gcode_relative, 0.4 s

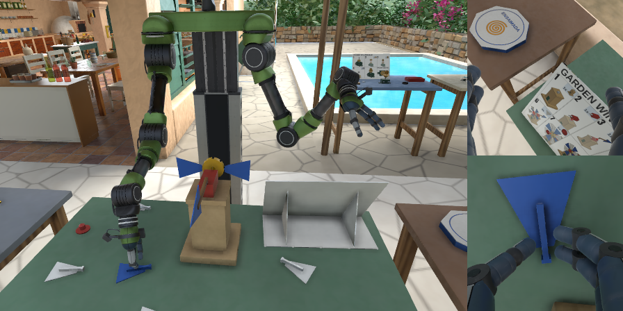R 722 -165 45, -5 -1 -100, -96 -29 5, 19, tips 0 -18 146, 12 17 147, -12 17 146. L 380 633 410, 54 50 -68, 72 -69 6, 126, tips 0 75 145, 12 -74 147, -12 -74 147. Base. Camera 1417 260 797, -89 -11 -44, -11 99 -2

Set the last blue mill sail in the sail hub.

T1 G91 G1 X0.4 Y0.5 Z-16.6
